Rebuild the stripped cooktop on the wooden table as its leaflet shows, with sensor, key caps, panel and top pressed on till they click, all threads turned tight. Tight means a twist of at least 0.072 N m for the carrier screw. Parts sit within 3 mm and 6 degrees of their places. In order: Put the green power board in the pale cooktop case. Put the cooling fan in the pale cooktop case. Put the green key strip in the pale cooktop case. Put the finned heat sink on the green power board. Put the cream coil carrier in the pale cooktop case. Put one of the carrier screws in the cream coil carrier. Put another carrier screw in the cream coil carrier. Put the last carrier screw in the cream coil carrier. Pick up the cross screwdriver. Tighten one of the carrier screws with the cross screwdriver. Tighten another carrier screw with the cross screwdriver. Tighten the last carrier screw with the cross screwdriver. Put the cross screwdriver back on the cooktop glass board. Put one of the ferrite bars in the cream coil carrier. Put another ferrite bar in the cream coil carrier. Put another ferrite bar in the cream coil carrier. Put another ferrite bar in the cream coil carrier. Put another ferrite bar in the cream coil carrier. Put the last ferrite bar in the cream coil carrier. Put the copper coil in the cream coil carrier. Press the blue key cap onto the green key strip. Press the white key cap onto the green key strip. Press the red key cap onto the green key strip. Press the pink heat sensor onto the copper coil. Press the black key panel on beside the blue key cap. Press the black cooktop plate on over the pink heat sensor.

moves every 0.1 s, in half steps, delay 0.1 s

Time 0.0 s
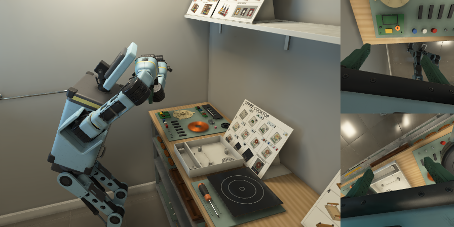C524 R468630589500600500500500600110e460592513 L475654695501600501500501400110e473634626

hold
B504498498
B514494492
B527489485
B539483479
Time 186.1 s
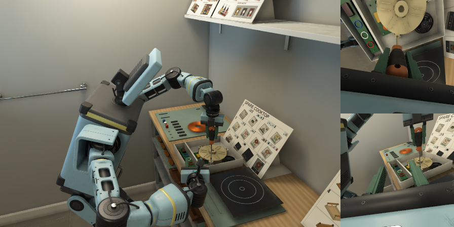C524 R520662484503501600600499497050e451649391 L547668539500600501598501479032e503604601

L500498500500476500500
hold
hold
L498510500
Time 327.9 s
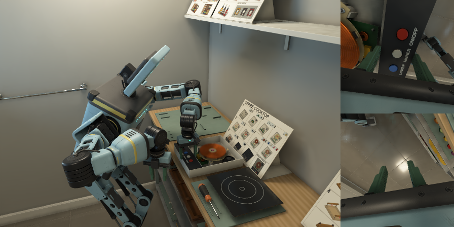C524 R481678472500600500597500477044e421626424 L517700544500600501404500471069e530629617

L500500500
L500496500
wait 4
L500494500
hold
hold
L500494500
R513504496500498500540 L500496500500500502521
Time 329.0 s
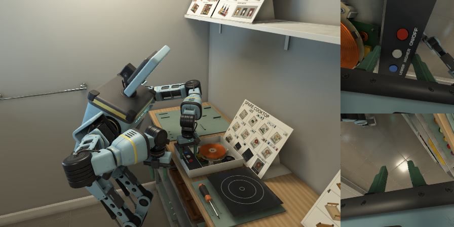C524 R482678472500600500597500477044e421626424 L517700544500600501404500471069e530629618

R539510489502496500540 L500498500
R566516482504492499540
R587520476504490499532 L500504502
R597522473504490499500e564484515 L504492499500502500500
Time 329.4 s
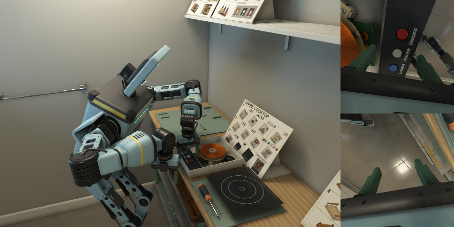C524 R492680470500600502598501482080e426626424 L517699543499600501404499471090e530629618

R601522472504488497500 L511470496500504500500
R601522472504488497500 L534466486496508499500
R603524472504488497500 L570484469491516497500
R603524472504488497500 L592498459489522498500e501518484
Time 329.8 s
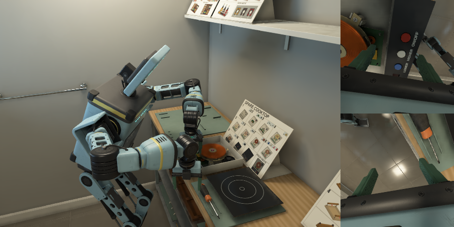C524 R514685464500600506600501490090e441624428 L522694541500600498403499476090e529627618

R605524471504488497500 L599502454487524498500e500518476
R600522470504490497500 L586500460489520496500
R599522472504490497500 L570500469491516496500
R589520474504490497500e576516551 L545502480493512497500
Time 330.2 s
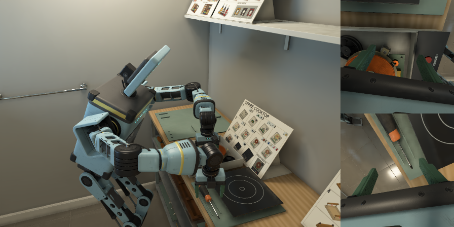C524 R537690458500600510600500499090e458627436 L542694532500600491400499492090e529631614

R571514479502492498500e563516548 L521500490
R547508488500494498500e541518533
R519504495e521508517
hold
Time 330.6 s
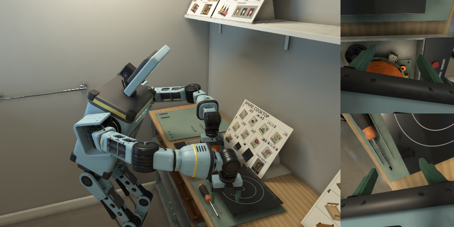C524 R550694455499599512600500505090e472631446 L547694530500599489400500495090e529633611

hold
R500500500
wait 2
R502500498 L500504500
hold
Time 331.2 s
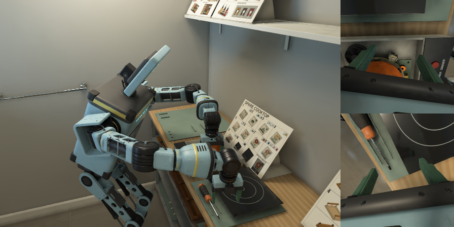C524 R550693454500599512600500505090e472631446 L547694530501599488400500495090e529633612

hold
hold
B501498501
B502494504
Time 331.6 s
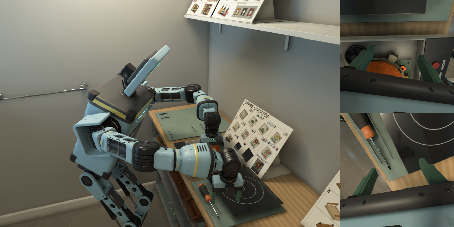C524 R550693454500599512600500505090e473631447 L547695530501599488400500495090e529633612

R500502498 B505489509
B508483514
B511477519
B513473522
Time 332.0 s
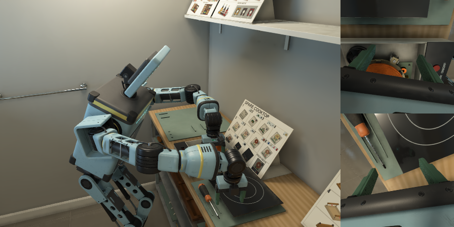C524 R555693453500599511600499508090e476631443 L549695528501599488400500492090e529633610

L500502498 B514470525
B515468527
B516467528
B516466528
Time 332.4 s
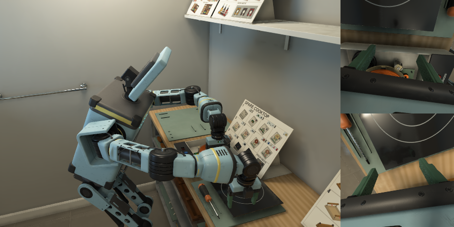C524 R567693449499599511599500516090e489631434 L554695524502599489401500484090e528633604

B516467528
B515469526
B513472523
B511477519
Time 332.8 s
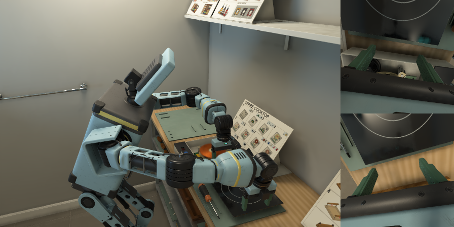C524 R579694446498599511597500524090e503631425 L561695520503599489403500476090e528633597

B508482515
B506488511
B503494506
hold
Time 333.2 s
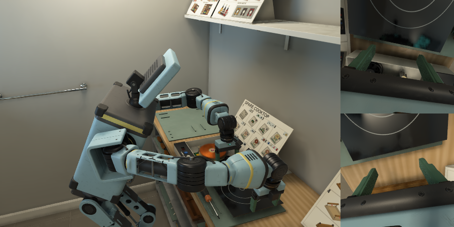C524 R586694445497599511596500528090e512631420 L565695518503599489404500472090e529633594

hold
hold
hold
hold
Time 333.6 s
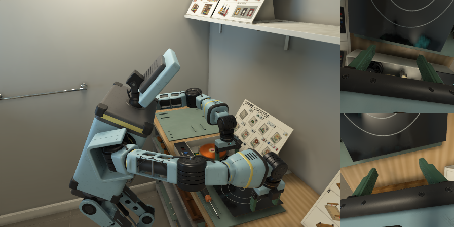C524 R586693446497599511596500528090e512631420 L564695519503599489404500472090e529633594

R503520508 L500524502
R507538516 L498546504500498500500
R505546514 L498550502
R503538508 L502542500
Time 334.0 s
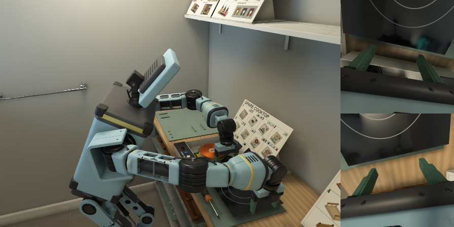C524 R587699448497599511596500528090e514633421 L564701519503599489404500471090e529636594

R498528506 L502530494
R495516510 L503518490
R495508514 L503508486
R497502516 L503504484
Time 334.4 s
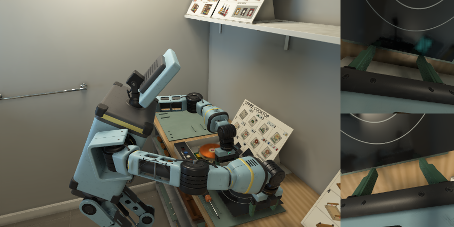C524 R587704449497599511596500528090e514636422 L565707518503599489404500471090e529640592

R497500516 L505502482
L503500484496500500500
L503500484
hold
R497496518 L503496484
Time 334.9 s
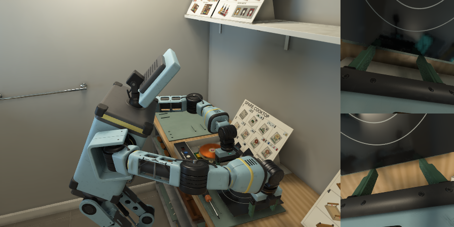C524 R586704449498600509596500527090e514636422 L565707518503600491404500471090e529641591

R499476518 L503478484
R499454520 L501454486e500472498
R494440528 L498436494
R489440541 L494436506
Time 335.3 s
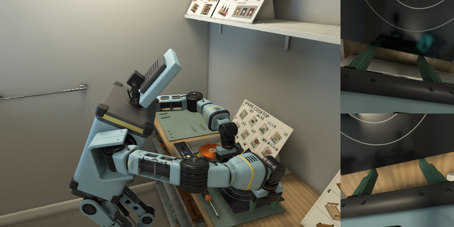C524 R587699449498600509596500528090e514634422 L565702518503600491404500471090e529638591

R482458569 L486456535
R474478597 L478476563
R469490612e509484521 L473486576e484486591
R469492612e512484527 L473490578e478486589
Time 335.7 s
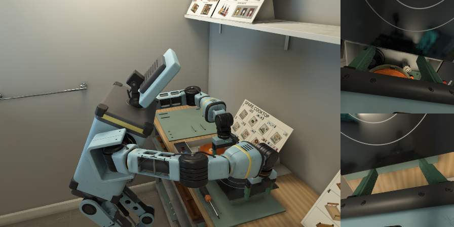C524 R583692462498600508596500528090e514629423 L561695530503600491404500471090e528633602

R469494612508498502500e514488533 L471492576
R469494612 L471492578
R467494612 L473492578494500498500
R467494612 L473492580
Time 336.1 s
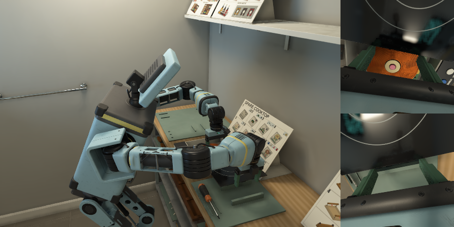C524 R577692482497600509596500528091e517626429 L555695550503600491405500470090e522632622

R467494612 L473492580
R467494612 L473492578e447500577
R467494612 L473494578496500500500e443500573
R467494610e514490561 L473492578e438500570
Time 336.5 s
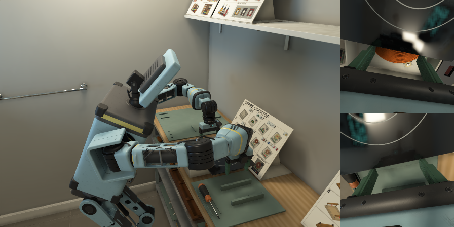C524 R571692503497600509596500529091e520626439 L549695571503600491405500470090e511632641

R467494610 L473492578
R469496606 L473494574494500498500
R475506587 L479506555
R482514561506500500500 L488514529
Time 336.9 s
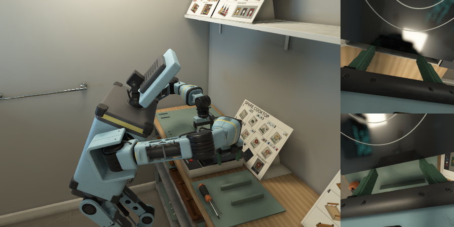C524 R565692522497600509596501529091e523624452 L543695590503600491405500469090e497634655

R490510537 L496510506
L500500492
hold
hold
R489504517510504501500 L503496490498504500500
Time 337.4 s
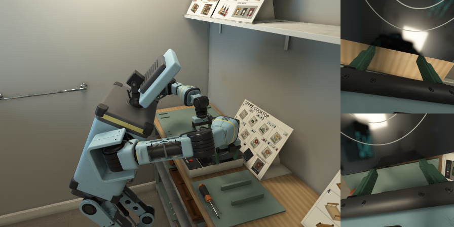C524 R564695526497600508595501530091e524626457 L541698594503600491405500469090e492636659

R487510519512506501500 L504498492
R489508517 L505500490498504498500
R493504518506502498500 L503500488498502498500
R495500518494502498500 L501498488506500502500
